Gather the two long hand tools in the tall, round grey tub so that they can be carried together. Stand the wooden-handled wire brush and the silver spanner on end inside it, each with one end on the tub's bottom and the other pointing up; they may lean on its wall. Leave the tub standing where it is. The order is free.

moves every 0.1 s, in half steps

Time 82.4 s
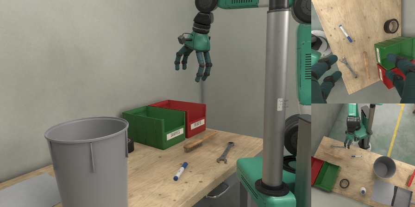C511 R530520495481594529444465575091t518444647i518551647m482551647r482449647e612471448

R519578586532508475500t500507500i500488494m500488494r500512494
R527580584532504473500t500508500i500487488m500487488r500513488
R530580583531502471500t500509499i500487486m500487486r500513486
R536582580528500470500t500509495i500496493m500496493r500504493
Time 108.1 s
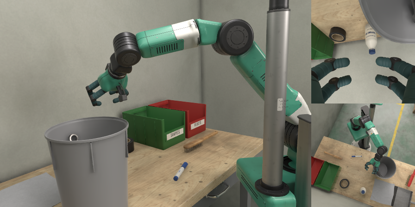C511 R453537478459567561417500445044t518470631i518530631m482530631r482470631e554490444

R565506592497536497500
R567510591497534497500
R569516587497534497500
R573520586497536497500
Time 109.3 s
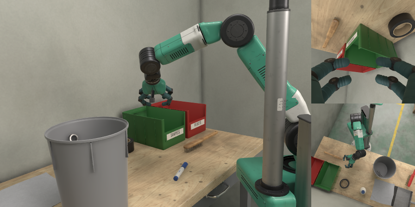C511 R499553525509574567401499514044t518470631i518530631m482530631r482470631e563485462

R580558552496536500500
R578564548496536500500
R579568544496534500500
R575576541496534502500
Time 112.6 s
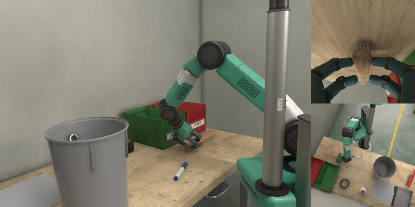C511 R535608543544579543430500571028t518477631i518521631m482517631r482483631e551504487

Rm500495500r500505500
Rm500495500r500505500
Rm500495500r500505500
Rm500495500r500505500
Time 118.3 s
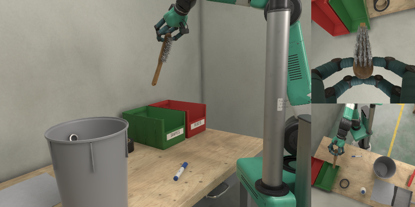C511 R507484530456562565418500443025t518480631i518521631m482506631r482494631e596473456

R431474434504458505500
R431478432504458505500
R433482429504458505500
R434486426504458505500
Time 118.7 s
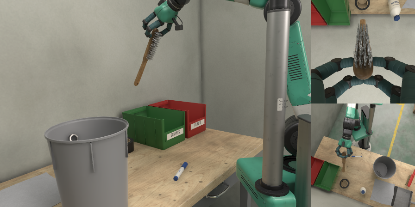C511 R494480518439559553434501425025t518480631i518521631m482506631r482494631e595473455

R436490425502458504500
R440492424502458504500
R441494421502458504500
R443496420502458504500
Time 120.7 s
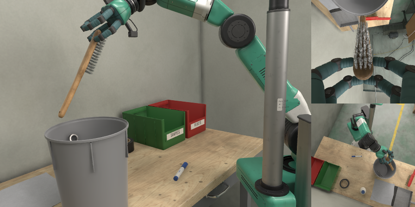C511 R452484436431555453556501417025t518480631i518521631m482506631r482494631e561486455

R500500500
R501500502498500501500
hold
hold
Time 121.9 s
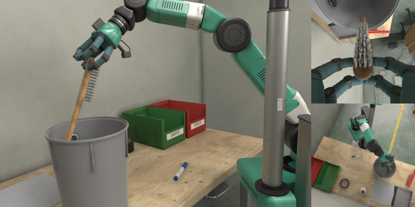C511 R446506431439567458557500418025t518480631i518521631m482506631r482494631e556489452

R478604481519500474500
R480604485519500474500
R483602486517500475500
R486604489516500477500
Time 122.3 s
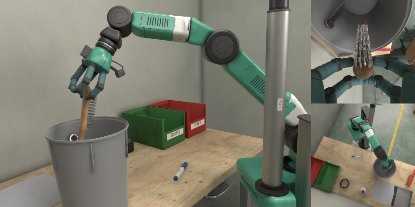C511 R442528429452581467557500418025t518480631i518521631m482506631r482494631e546497449

R489606490515500480500
R491600491511500484500
R493594494507500490500
R495578498
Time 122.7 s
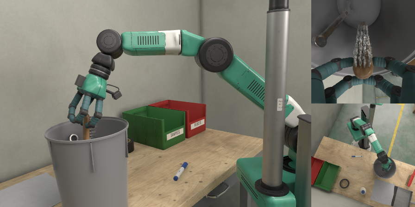C511 R441548427460587473557500418025t518480631i518521631m482506631r482494631e541502446

R499562498
R501538497
R502518499
hold
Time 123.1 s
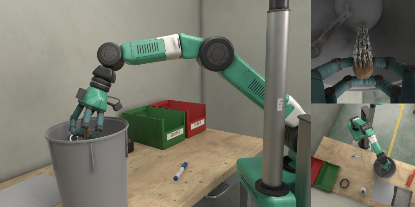C511 R441555427460587473557500418025t518480631i518521631m482506631r482494631e542501446

hold
hold
R501500502503502497500
R503500503504502494500
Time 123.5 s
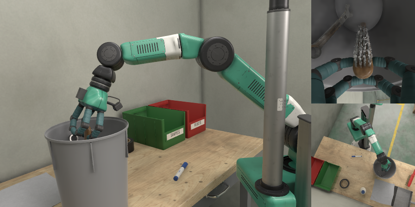C511 R441555427461588474556501417025t518480631i518521631m482506631r482494631e541501446

R505502502506500489500
R506502504508498488500
R506502504508500488500
R506502504507500490500
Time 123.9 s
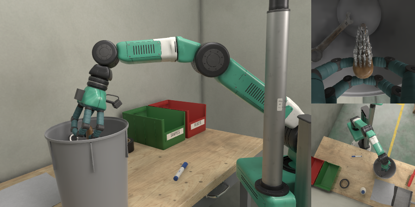C511 R442555428468592478556500417025t518480631i518521631m482506631r482494631e538505445

hold
hold
hold
R501502502
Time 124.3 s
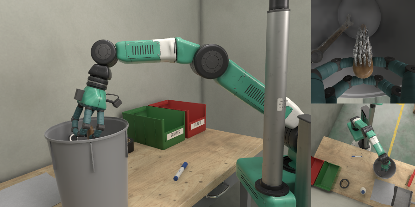C511 R442555428469593479557500417025t518480631i518521631m482506631r482494631e537506444

R500506500
R500508500
R500508500
R500508500
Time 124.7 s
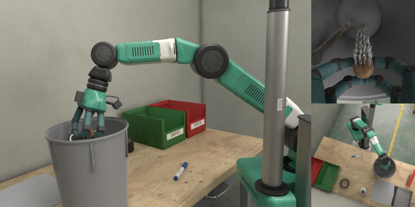C511 R442557428469593479557500418025t518480631i518521631m482506631r482494631e537506444

R500510500
R500510500
R500498500
R500498500
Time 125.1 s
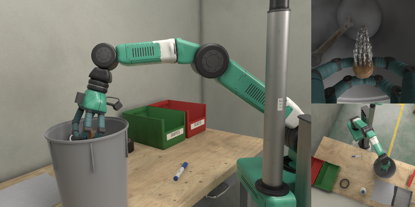C511 R442558428469593479557500418025t518480631i518521631m482506631r482494631e537506444

hold
hold
hold
hold
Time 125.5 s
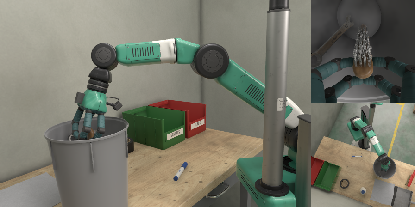C511 R442558428469593479557500418025t518480631i518521631m482506631r482494631e537506444

R495498498497500503500
R490498493493500510500
R484496488489500516500
R479496483487500519500
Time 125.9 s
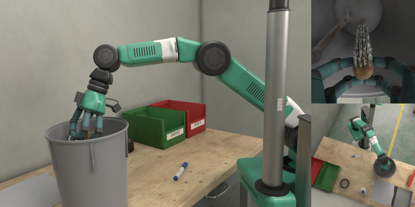C511 R441557427464590475557500418025t518480631i518521631m482506631r482494631e539504445

R474496481483500525500
R470498481482500528500
R473498484482500528500
R476498485485500524500
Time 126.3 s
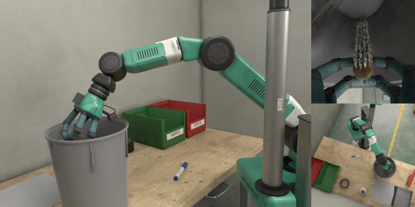C511 R434557422448577464557500418025t518480631i518521631m482506631r482494631e542501446

R482500488487500519500
R488500492490500513500
R494502496
hold
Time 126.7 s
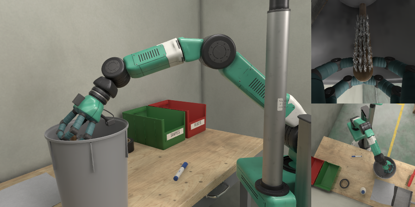C511 R432556421442571460557500418025t518480631i518521631m482506631r482494631e543500447

hold
hold
hold
hold
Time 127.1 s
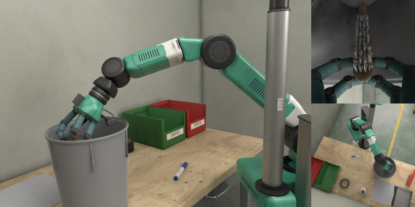C511 R432556421442571460557500418025t518480631i518521631m482506631r482494631e543500447

hold
hold
hold
hold
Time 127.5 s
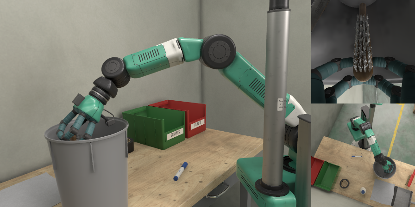C511 R432556421442571460557500418025t518480631i518521631m482506631r482494631e543500447

R500498500501500497500
R501496502502500495500
R502494504505500491500
R503494507510500487500
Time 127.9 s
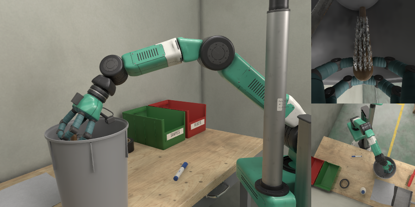C511 R432556421444574461557500418025t518480631i518521631m482506631r482494631e542501446

R507494510512500484500
R508498512513500481500
R508500514515500480500
R508502514515500480500
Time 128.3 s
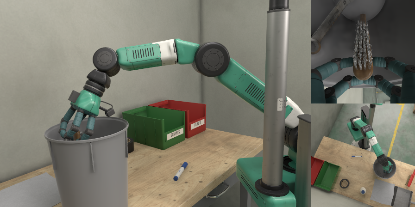C511 R434556424456584470557500418025t518480631i518521631m482506631r482494631e538505446

R507502510513500481500
R506504508512500482500
R505502506508500488500
R503502507506500493500
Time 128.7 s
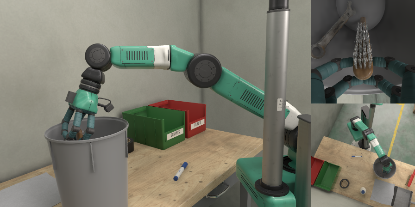C511 R435556426464590476557500418025t518480631i518521631m482506631r482494631e532512444

R502498504503500497500
R501500502
hold
hold
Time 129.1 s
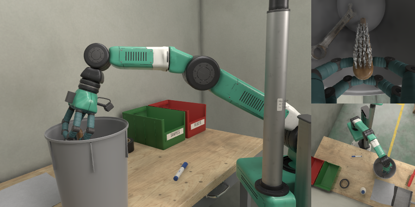C511 R435556426466591477557500418025t518480631i518521631m482506631r482494631e531514444

hold
hold
R502500499
R504502500
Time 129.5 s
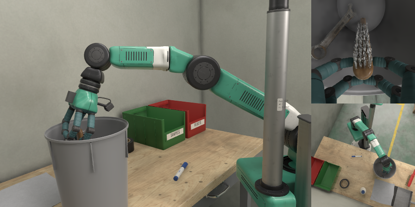C511 R435556427466591477557500418025t518480631i518521631m482506631r482494631e531514444

R506502499
R504506498
R502506499
R500508500
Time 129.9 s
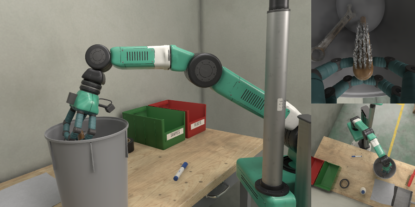C511 R436557426466591477557500418025t518480631i518521631m482506631r482494631e532512444

R500500500
hold
hold
hold
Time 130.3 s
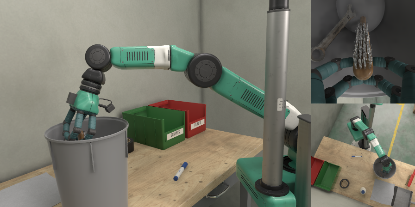C511 R436557426466591477557500418025t518480631i518521631m482506631r482494631e532512444

hold
hold
R497500497498500501500
R491498495497500503500
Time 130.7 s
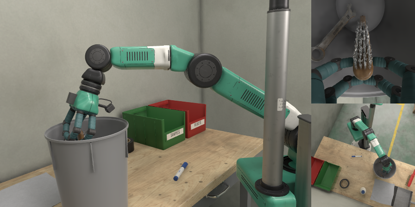C511 R436557426465591476557500418025t518480631i518521631m482506631r482494631e532512444

R486498493496500506500
R484500489493500510500
R484500488490500513500
R484500488488500518500
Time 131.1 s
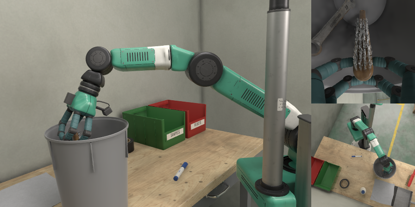C511 R432557424459587472557500418025t518480631i518521631m482506631r482494631e533512444

R484500489487500519500
R488500492487500519500
R491500495488500518500
R494500496491500515500
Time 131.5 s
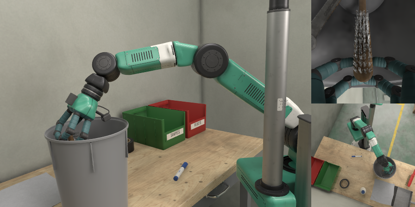C511 R430556422448578465557500418025t518480631i518521631m482506631r482494631e537506446

R497500499493500510500
hold
hold
hold
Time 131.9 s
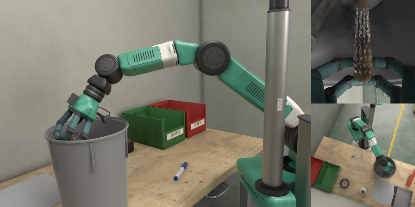C511 R430556422446576463557500418025t518480631i518521631m482506631r482494631e539504446

R498500496492500508500
R496500495488502516500t500504498i500495498m500495498r500505498
Rt500501499i500498499m500498499r500502499
Rt500499500i500501500m500501500r500499500
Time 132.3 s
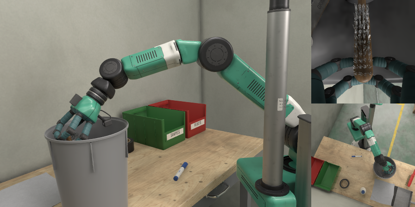C511 R429556421441570460556500417027t518479631i518522631m482506631r482494631e541502447

Rt500497500i500503500m500503500r500497500
Rt500495500i500505500m500505500r500495500
R500500500t500488500i500513501m500519500r500481500
Rt500494499i500508499m500518499
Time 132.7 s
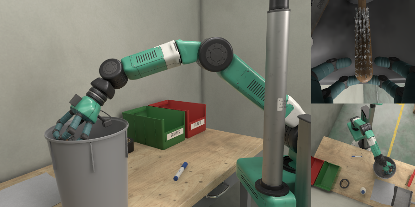C511 R429556421441570460556500417044t518470631i518530632m482517631r482483631e541502447

Rt500500499i500501499
R501496502i500495499r500494499
R507480506t500503500m500502500
R513458510
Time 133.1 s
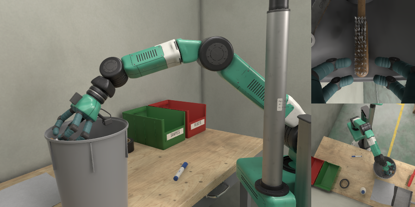C511 R430554422441570460556500417038t518473630i518527631m482526630r482474631e542501447

R524434520
R535420528
R548414538
R555418541503500497500t500494501i500506501m500507501r500494501
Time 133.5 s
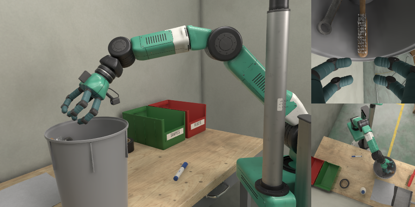C511 R437538428441570460556500417038t518473631i518527631m482526631r482473630e549495450

R562422545504500494500t500492507i500513511m500514511r500487511
R565428548505500491500t500488510
R568434551505500491500i500508507
R571438552505500491500t500495504
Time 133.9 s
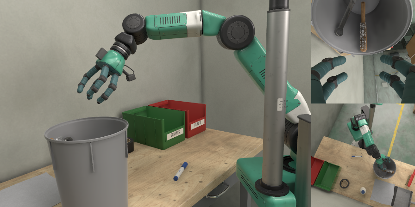C511 R450524438444574462556500417063t518461640i518540641m482540641r482460641e559487453

R568446549506500493500
R562456547504500494500
R551468536
R538478527
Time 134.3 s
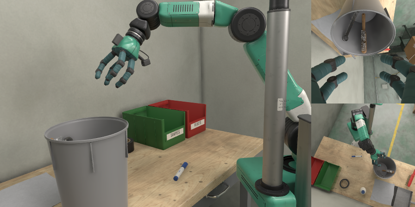C511 R462516446446576464556500417064t518460641i518540641m482540641r482460641e568482455

R521488513
R507496506
hold
hold
